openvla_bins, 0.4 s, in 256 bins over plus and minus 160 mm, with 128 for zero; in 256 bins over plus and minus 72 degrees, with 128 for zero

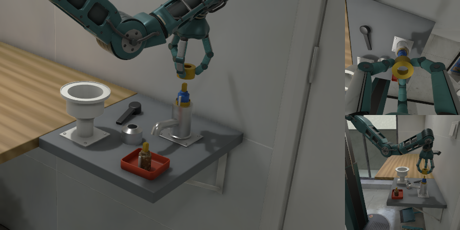R 35 -118 1485, -8 90 42, 64 37 -68, 40, tips 0 -28 151, 25 15 152, -23 13 152. Base. Camera 1606, 8 -90 -43

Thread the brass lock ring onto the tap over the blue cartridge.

128 131 131 129 123 126 42 128 128 128 128 128 128 128 128 128 128 128 128
